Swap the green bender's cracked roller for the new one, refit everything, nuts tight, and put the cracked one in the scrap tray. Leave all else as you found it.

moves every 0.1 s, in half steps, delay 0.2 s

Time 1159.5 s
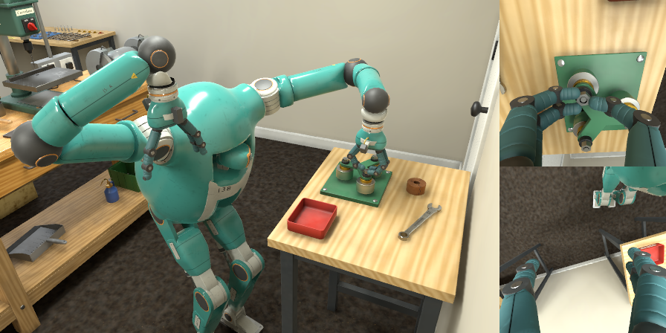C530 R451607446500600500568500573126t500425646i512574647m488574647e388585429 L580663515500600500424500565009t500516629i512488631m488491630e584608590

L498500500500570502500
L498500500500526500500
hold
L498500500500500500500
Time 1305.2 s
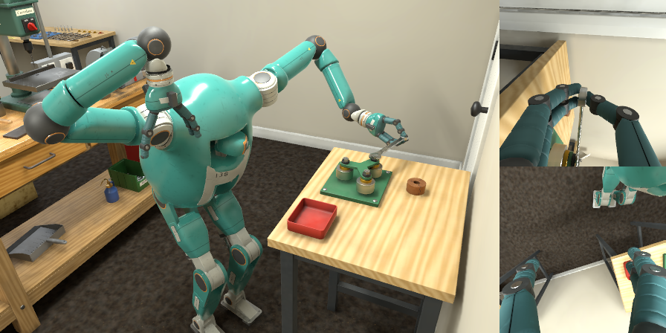C530 R445607470500600500571500571126t500425646i512574647m488574647e381585455 L625661569561510421508401494000t500506642i512490646m488490647e559601656

L513498483498500500500
hold
hold
L518498478500504500500
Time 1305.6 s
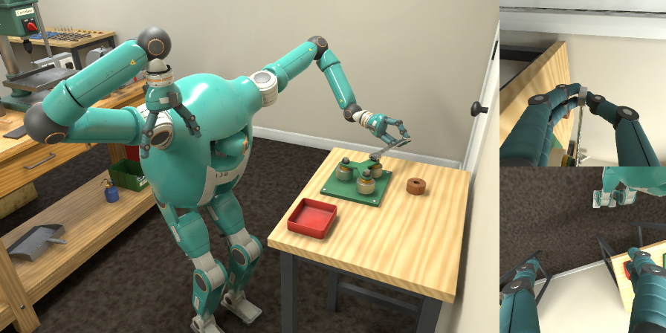C530 R445607470500600500571500571126t500425646i512574647m488574647e381585455 L626661568561510422509401494000t500506642i512490646m488490647e560601655

L521498473500508500500
L520498476500506502500
hold
hold
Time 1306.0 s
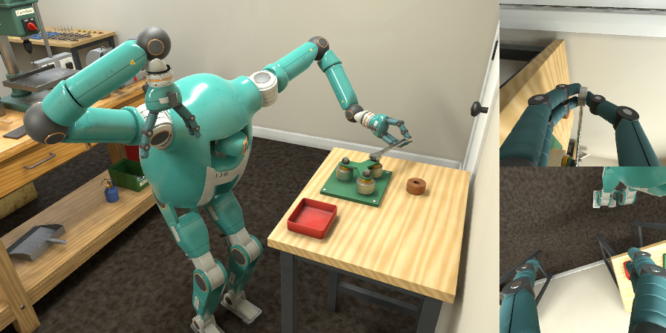C530 R444607470500600500571500571126t500425646i512574647m488574647e381585455 L627661566559509420508400494000t500506642i512490646m488490647e561602654

hold
L516498479500506500500
L521498472500510500500
L519498474498508502500
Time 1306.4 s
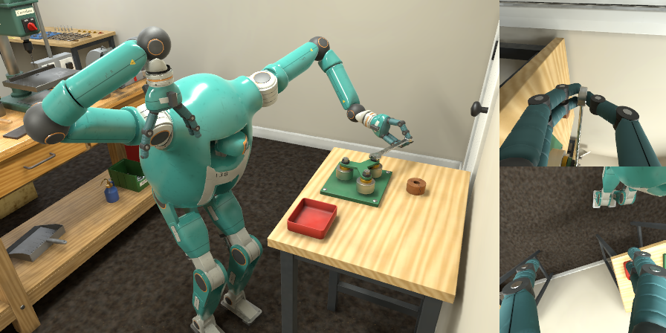C530 R444607470500600500571500571126t500425646i512574647m488574647e381585455 L628661566558510419508401494000t500506642i512490646m488490647e561602653

hold
L511498484
L511498484500500500500
hold
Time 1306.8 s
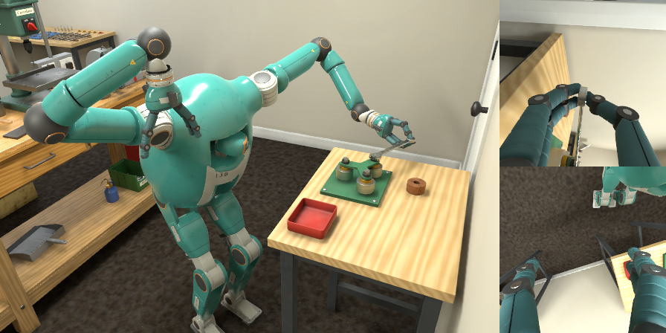C530 R444607470500600500571500571126t500425646i512574647m488574647e381585455 L629661564554510416508401494000t500506642i512490646m488490647e563602652

L516498477500504500500
L519498472500508502500
L517498474
hold
hold
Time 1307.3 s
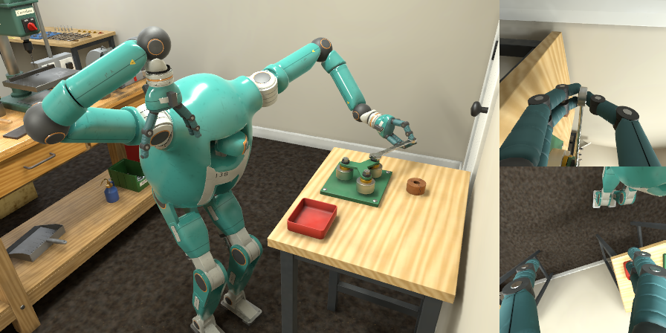C530 R444607470500600500571500571126t500425646i512574647m488574647e381585455 L630661563551510415507401493000t500506642i512490646m488490647e564602651

L515498475498502500500
L517498472498504500500
L517498472500504502500
hold
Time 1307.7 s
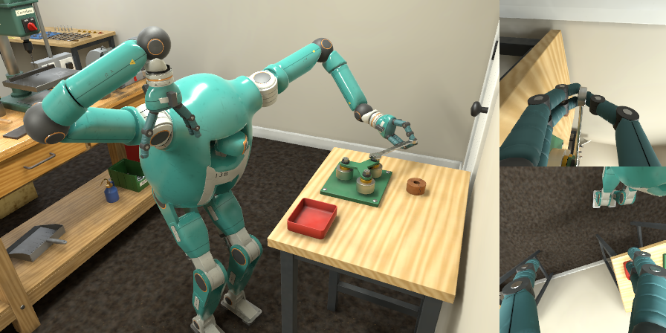C530 R444607470500600500571500571126t500425646i512574647m488574647e382585455 L630662562550510414507401493000t500506642i512490647m488489647e564603650

hold
hold
L507498484498496500500
L500498498498492500500
L495500505500492502500
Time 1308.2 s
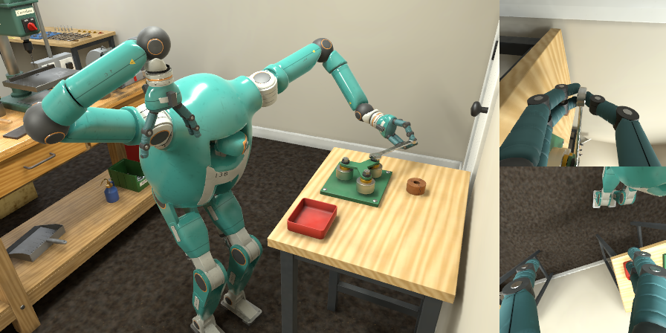C530 R444607470500600500571500571126t500425646i512574647m488574647e381585455 L630662562549510413508401493000t500505641i512489647m488489647e565603650

L488498512500492502500
L488498512500492500500
L490500510500494500500
L493500507500496502500
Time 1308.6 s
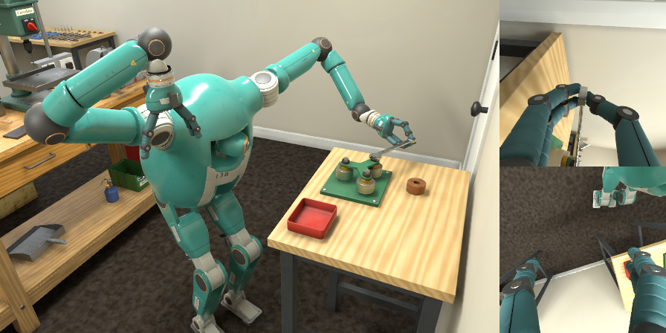C530 R445607470499600500571500571126t500425646i512574647m488574647e381585455 L629661564554510416508401494000t500506643i512491646m488490647e563602652

L497500507500496502500t500475484i500523488
L503500504
L507500503500502500500
L511500504500504500500
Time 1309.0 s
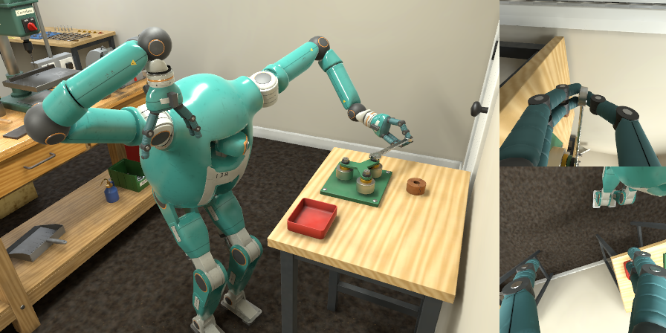C530 R445607470500600500571500571126t500425646i512574647m488574647e381585455 L628661566557510418508401493000t500507643i512491646m488490647e561601654

L511500504
L507500503498502502500
hold
L500500500500500500500
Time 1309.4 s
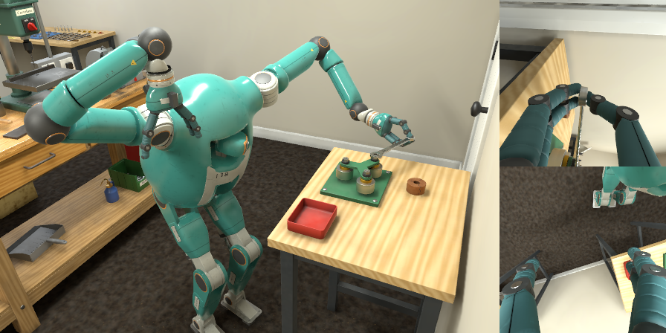C530 R445607470500600500571500571126t500425646i512574647m488574647e381585455 L629661567556510418508401493000t500506643i512491646m488490647e561601653

hold
hold
L505496507
L511492516
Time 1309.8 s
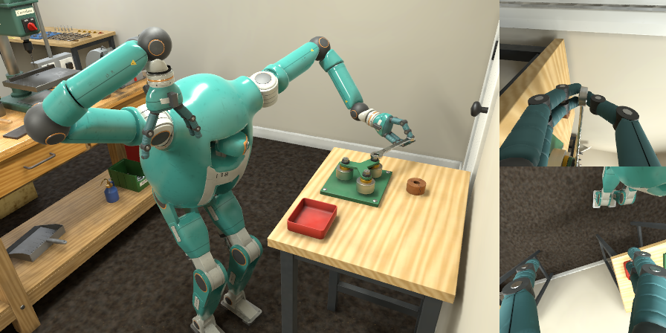C530 R445607470500600500571500571126t500425646i512574647m488574647e381585455 L630661567555510417508401493000t500506643i512491646m488490647e562601653

L514486518e488502512
L511480514
L505484507
hold
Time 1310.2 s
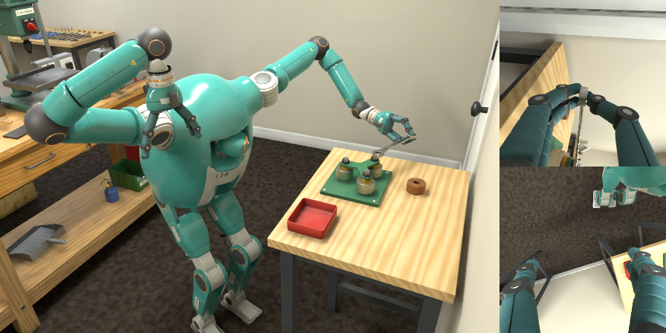C530 R445607470500600500571500571126t500425646i512574647m488574647e381585455 L632660569555510417508401493000t500507643i512491646m488490647e560601655

L502500500
hold
L500496500
L498482500
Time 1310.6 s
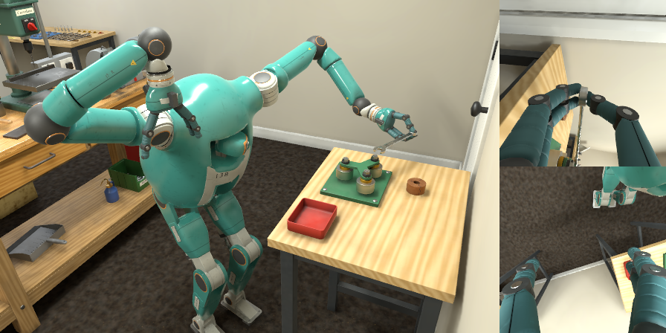C530 R445607470500600500571500571126t500425646i512574647m488574647e381585455 L632658570555510417508401493000t500507643i512491646m488490647e559601656

L498464500
L498456500t500474483i500522489m500526487
L500460500
L500476500498500500500
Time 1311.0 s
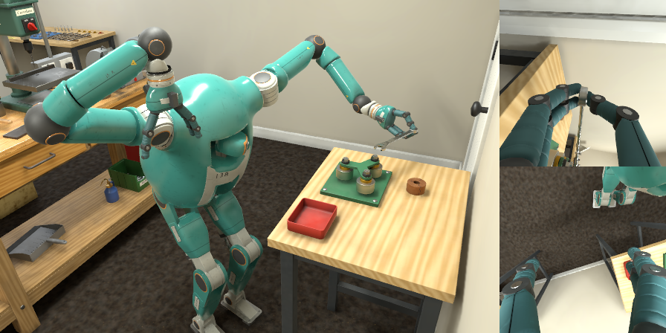C530 R445607470500600500571500571126t500425646i512574647m488574647e382585455 L632654570555510417508401493000t500507643i512491646m488490647e557600657

L500490500
hold
hold
hold
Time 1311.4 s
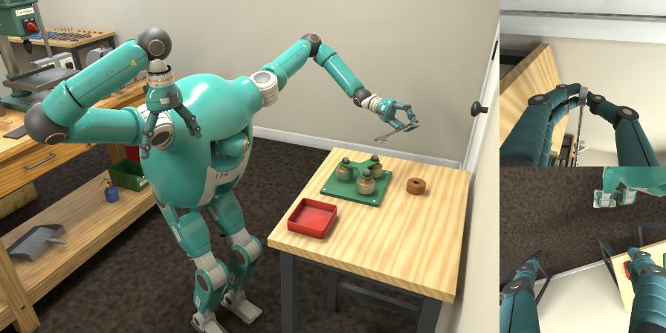C530 R445607470500600500571500571126t500425646i512574647m488574647e382585455 L632649571555510417508401493000t500506643i512491646m488490647e554599659

B498504494
B496512484
B493520472
B490526463
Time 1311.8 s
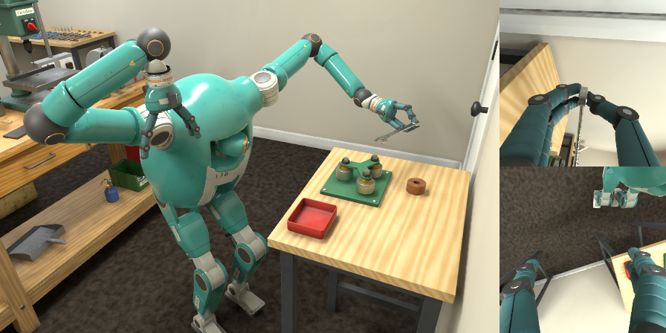C530 R444607470500600500572500570126t500425646i512574647m488574647e381585456 L633649569554510416508401493000t500506643i512491646m488490647e555599659

B488530458
B488532456
B489531456
B490528460
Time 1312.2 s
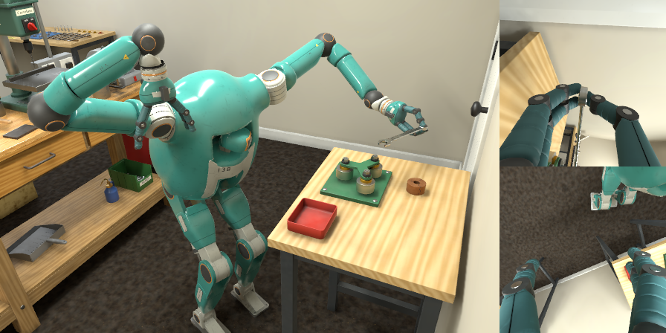C530 R438607483500600500579500561126t500425646i512574647m488574647e374585473 L637649560544510411507401492000t500506643i512491646m488490647e568599658

B492523467
B494516476
B497508488
hold
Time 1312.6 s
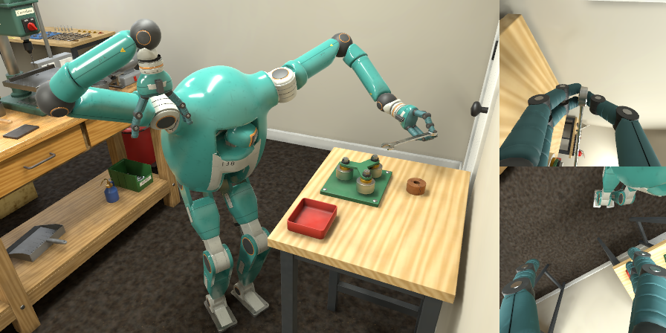C530 R434607496500600500585500552126t500425646i512574647m488574647e369585495 L640649550534510406506401492000t500506643i512491646m488490647e583599655

hold
hold
hold
hold
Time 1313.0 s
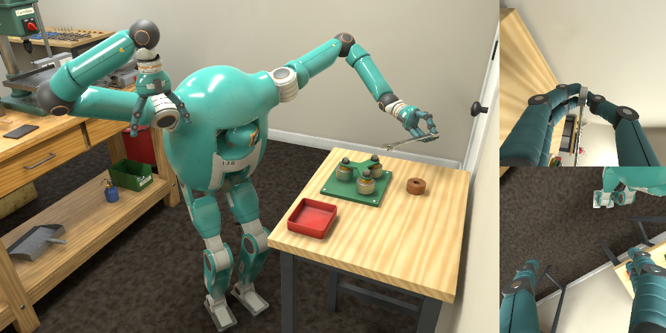C530 R433607497500600500586500551126t500425646i512574647m488574647e368585499 L640649548533510406506401492000t500506643i512491646m488490647e586599654

L500500500t500473482i500521490
hold
hold
hold
L500502490500504500500
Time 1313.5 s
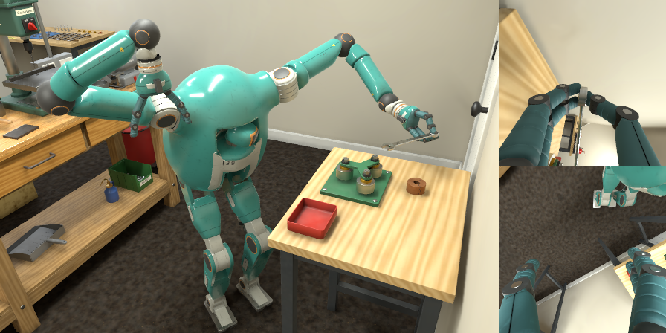C530 R433607497500600500586500551126t500425646i512574647m488574647e368585498 L640649548533510406506401492000t500506643i512490647m488490648e586599654

L500504478500510502500
L498506460500516502500
L498508445500520500500
L497514433500526500500
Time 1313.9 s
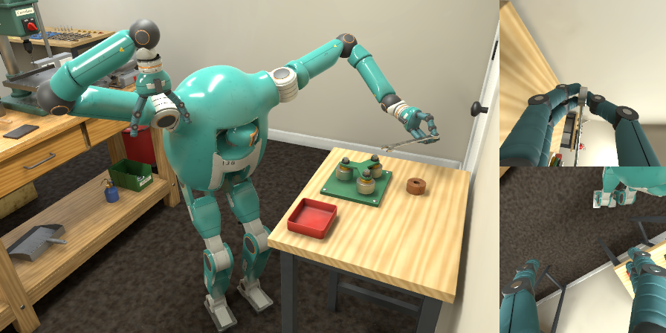C530 R433607497500600500586500551126t500425646i512574647m488574647e368585499 L640649545528510405506401491000t500506643i512490647m488490648e588600652

L493514424500530500500
L491514420500530502500
L487514421500530502500
L485514421500530500500
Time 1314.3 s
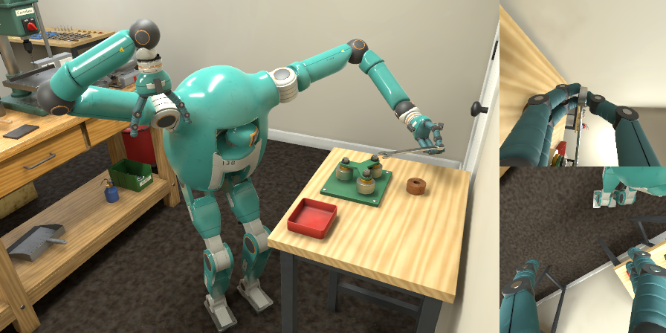C530 R433607497500600500586500551126t500425646i512574647m488574647e368585498 L638653530508511401503401490000t500506643i512490647m488490648e595603639

L481514422500528500500
L480512428500526502500e519522417
L482510436500524502500
L485506454500518500500
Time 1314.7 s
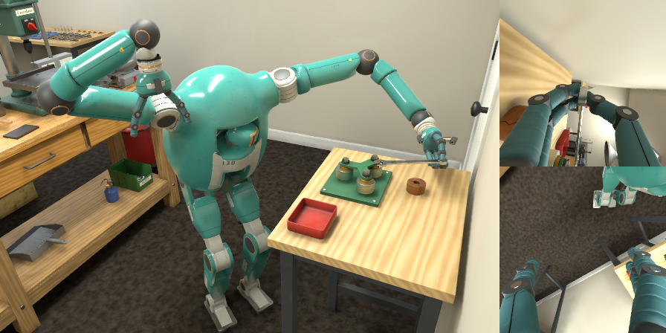C530 R433607497500600500586500551126t500425646i512574647m488574647e368585498 L633656513485511402501401489000t500506643i512490647m488490648e602609622

L490506471500510500500
L495502487498504500500
hold
hold
